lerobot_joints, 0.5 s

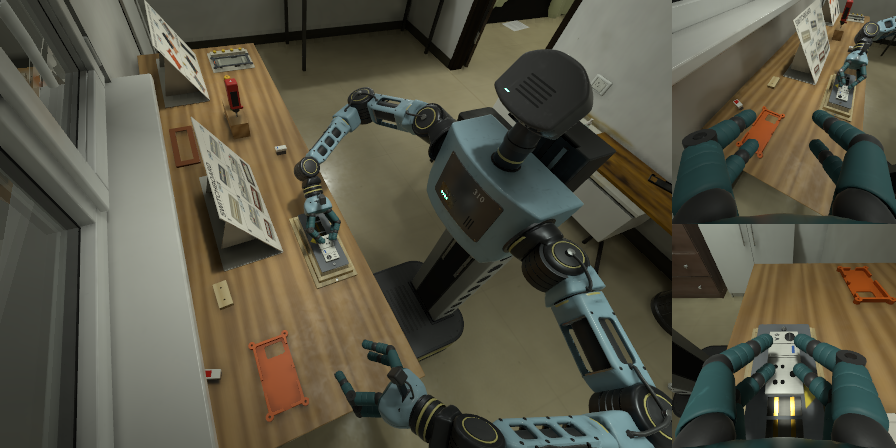R joints 38 68 -59 107 126 -54 9, 414 -145 96, 0 84 -54, 100 1 0, 21, tips 19 -19 131, 19 18 131, -19 18 131, -19 -18 131. L joints 84 79 -76 99 135 -60 35, 522 256 303, 35 -77 -53, -91 -42 0, 58, tips 19 37 131, 19 -37 131, -19 -37 131, -19 37 131. Torso joints 639. Base. Camera 658 336 933, -28 -51 -81, -92 38 9
{"right_j1.pos": 38.5, "right_j2.pos": 68.3, "right_j3.pos": -59.1, "right_j4.pos": 106.8, "right_j5.pos": 126.2, "right_j6.pos": -53.7, "right_j7.pos": 9.1, "right_grip.pos": 19, "right_thumb_x.pos": 18.9, "right_thumb_y.pos": -18.8, "right_thumb_z.pos": 130.8, "right_index_x.pos": 18.6, "right_index_y.pos": 18.2, "right_index_z.pos": 130.7, "right_middle_x.pos": -18.6, "right_middle_y.pos": 18.1, "right_middle_z.pos": 130.7, "right_ring_x.pos": -18.6, "right_ring_y.pos": -17.8, "right_ring_z.pos": 130.7, "left_j1.pos": 84.4, "left_j2.pos": 79.1, "left_j3.pos": -76.0, "left_j4.pos": 98.9, "left_j5.pos": 134.6, "left_j6.pos": -59.5, "left_j7.pos": 34.8, "left_grip.pos": 52, "left_thumb_x.pos": 18.6, "left_thumb_y.pos": 37.0, "left_thumb_z.pos": 131.2, "left_index_x.pos": 18.6, "left_index_y.pos": -36.7, "left_index_z.pos": 131.1, "left_middle_x.pos": -18.6, "left_middle_y.pos": -37.1, "left_middle_z.pos": 130.9, "left_ring_x.pos": -18.6, "left_ring_y.pos": 37.4, "left_ring_z.pos": 131.1, "t1.pos": 639.1, "forward.pos": 0.0, "left.pos": 0.0, "turn_left.pos": 0.0}

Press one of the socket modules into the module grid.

{"right_j1.pos": 37.1, "right_j2.pos": 66.8, "right_j3.pos": -59.6, "right_j4.pos": 104.4, "right_j5.pos": 125.9, "right_j6.pos": -53.4, "right_j7.pos": 6.9, "right_grip.pos": 19, "right_thumb_x.pos": 18.9, "right_thumb_y.pos": -19.5, "right_thumb_z.pos": 130.8, "right_index_x.pos": 18.6, "right_index_y.pos": 18.8, "right_index_z.pos": 130.9, "right_middle_x.pos": -18.6, "right_middle_y.pos": 19.3, "right_middle_z.pos": 131.0, "right_ring_x.pos": -18.6, "right_ring_y.pos": -18.4, "right_ring_z.pos": 131.0, "left_j1.pos": 84.4, "left_j2.pos": 78.6, "left_j3.pos": -76.0, "left_j4.pos": 98.4, "left_j5.pos": 134.5, "left_j6.pos": -59.6, "left_j7.pos": 34.9, "left_grip.pos": 52, "left_thumb_x.pos": 18.6, "left_thumb_y.pos": 37.2, "left_thumb_z.pos": 131.2, "left_index_x.pos": 18.6, "left_index_y.pos": -37.0, "left_index_z.pos": 131.1, "left_middle_x.pos": -18.6, "left_middle_y.pos": -36.6, "left_middle_z.pos": 130.9, "left_ring_x.pos": -18.6, "left_ring_y.pos": 37.5, "left_ring_z.pos": 131.1, "t1.pos": 638.8, "forward.pos": -0.1, "left.pos": 0.1, "turn_left.pos": 0.0}
